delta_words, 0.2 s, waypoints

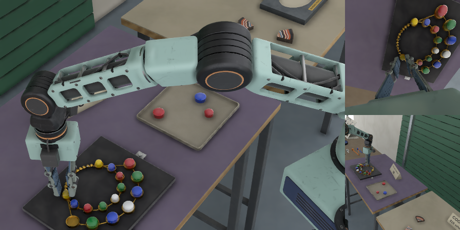R -240 987 764, 0 100 1, 100 0 -5, 20. Base. Camera 1041, 0 71 71, 100 0 0

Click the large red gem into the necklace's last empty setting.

R right 16 up 19 away 13 tipaway 0 open 14
